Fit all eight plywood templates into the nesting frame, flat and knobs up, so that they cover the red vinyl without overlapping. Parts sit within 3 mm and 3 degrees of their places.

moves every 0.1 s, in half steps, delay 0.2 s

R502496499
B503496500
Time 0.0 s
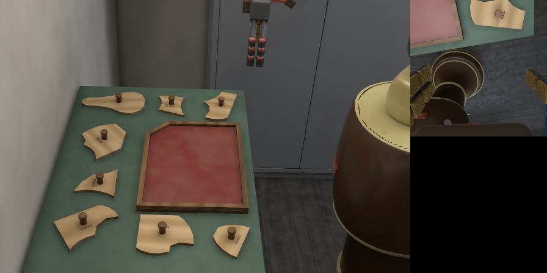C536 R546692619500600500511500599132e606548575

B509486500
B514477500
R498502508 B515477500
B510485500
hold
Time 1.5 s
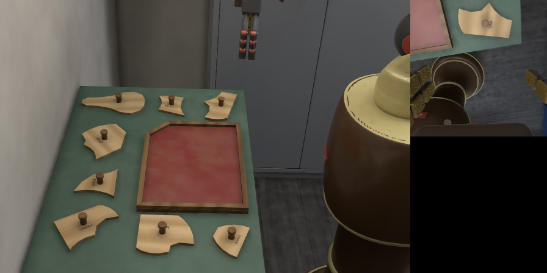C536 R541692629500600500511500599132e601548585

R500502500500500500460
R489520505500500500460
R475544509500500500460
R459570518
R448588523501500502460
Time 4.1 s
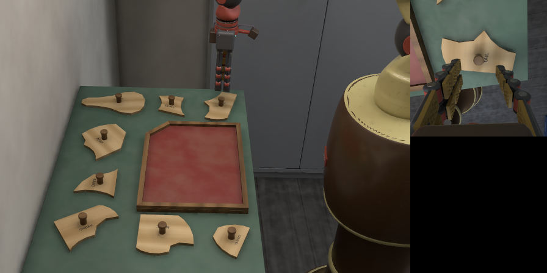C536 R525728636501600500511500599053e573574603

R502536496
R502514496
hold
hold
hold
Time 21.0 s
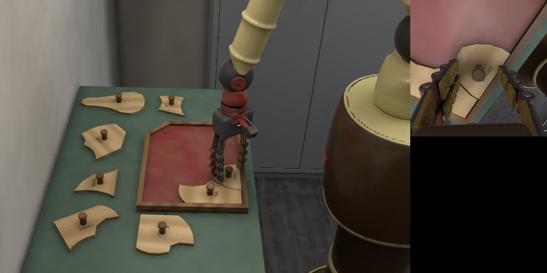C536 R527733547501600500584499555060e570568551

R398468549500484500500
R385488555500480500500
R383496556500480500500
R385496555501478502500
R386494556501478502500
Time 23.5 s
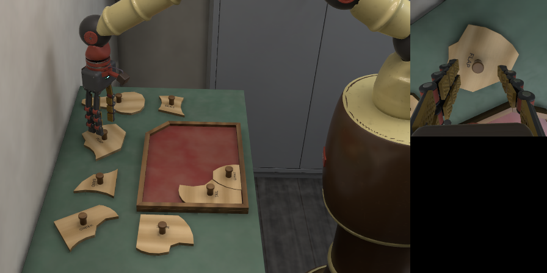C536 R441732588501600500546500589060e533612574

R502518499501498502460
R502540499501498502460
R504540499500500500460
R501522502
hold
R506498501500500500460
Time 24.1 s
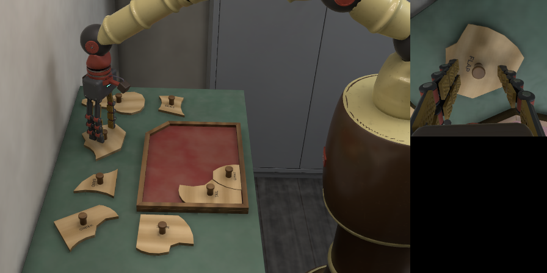C536 R440740588501600500545500589058e531617574

R506496501500500500460
R503498501500500500461
hold
R503496501
hold
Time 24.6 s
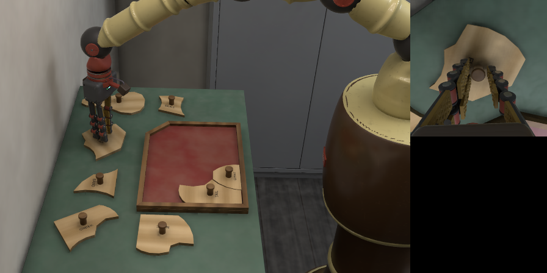C536 R440740588501600500545499589019e531618574

R503492501
R503468501
R506440501500496500500
R513422501500480500500
R523426502500460500500
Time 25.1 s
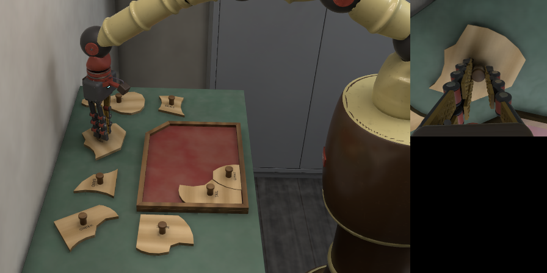C536 R440737588501600500545500589018e532613574

R534446501500438500500
R546468501500424500500
R552484502500420500500
R554492502501418497500
R555496504501418497500
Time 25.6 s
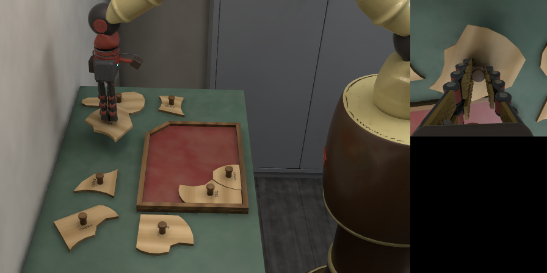C536 R450723588499600500487500599018e540597574

R554496502500418500500
R554496502500418500500
R556496501502418499500
R556496501501418497500
R554496502499418498500
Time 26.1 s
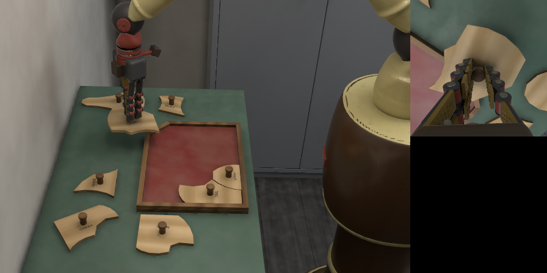C536 R463723588499600500426499567018e547587574

R555498504499418498500
R556496501500418500500
R556496501502418499500
R559500502502422499500
R559520502499446498500
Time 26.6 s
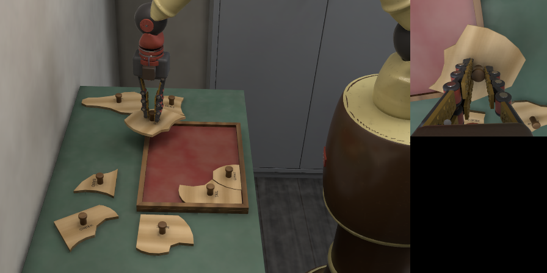C536 R478723588500600500400500495018e554580574

R553540501499472498500
R534546501
R513536501500496500500
R504518502
R503502501
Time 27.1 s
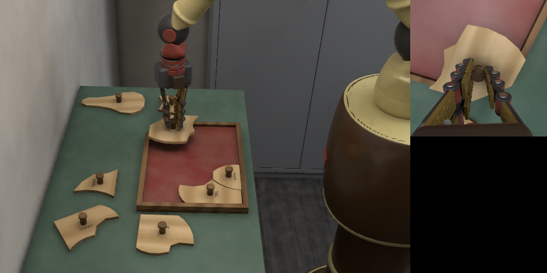C536 R490731588501600500408500461018e555581575

R503494501501502502500
hold
hold
R500498500
R501502497500498500500
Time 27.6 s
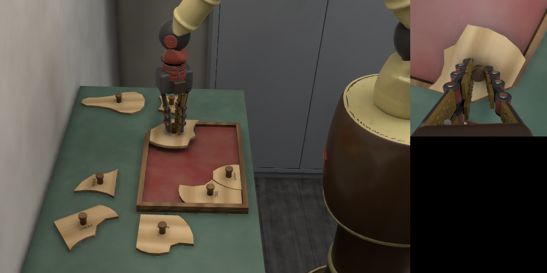C536 R490733588500600500408500461018e555582575

R502506499
R503506501
R501506502
R499506503
R499508503
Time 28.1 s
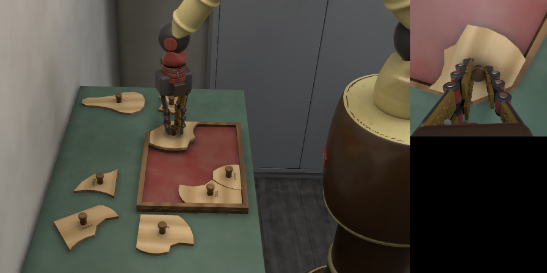C536 R490735588500600500408500460018e554583575

R499506503
R501502502
hold
hold
R501498502500500500540
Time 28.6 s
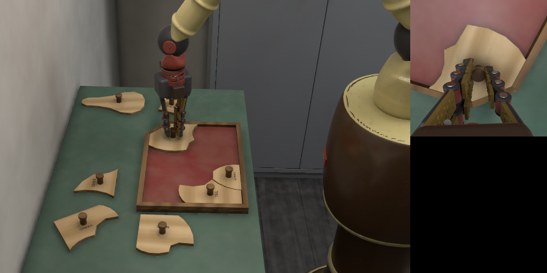C536 R489737588501600500408501460018e553585575

R501498502500500500540
R501498502500500500540
R501498502500500500540
R501498502500500500540
R503498501500500500540
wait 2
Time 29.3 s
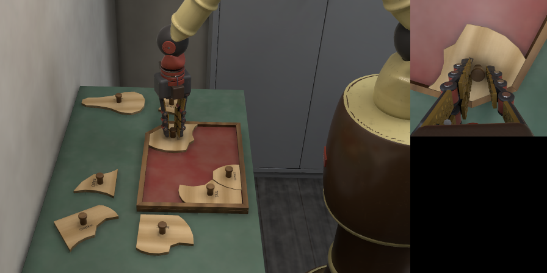C536 R489737589501600500408501461031e552585576

hold
hold
hold
hold
R502480503
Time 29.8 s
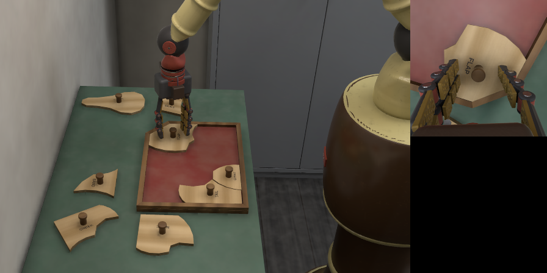C536 R489737588501600500408501460060e552585575

R503450508500502500500
R499436532500520500500
R498448569500550500500
R496472596500572500500
R493488608500582500500
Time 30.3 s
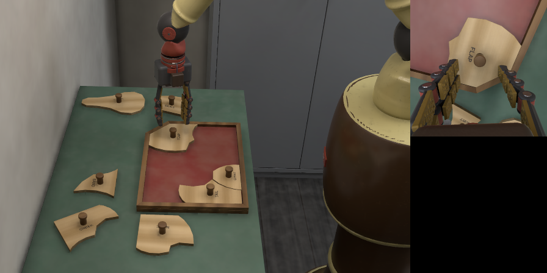C536 R489727596500600500403500478060e557579579

R493496608500586500500
R494496607500588500500
R495502604501584502500
R495510597503580501500
R498522573502562499500
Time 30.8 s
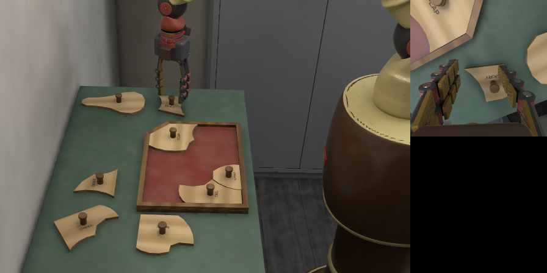C536 R487726625500600499416501555060e557584594

R499528542503534501500
R500524514503514501500
hold
R502498496
hold
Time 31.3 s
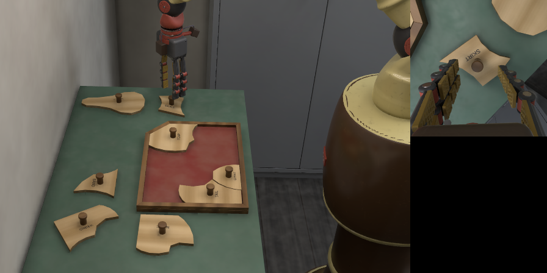C536 R486732636501600500438501579060e555591601

hold
hold
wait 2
R502496496
hold
hold
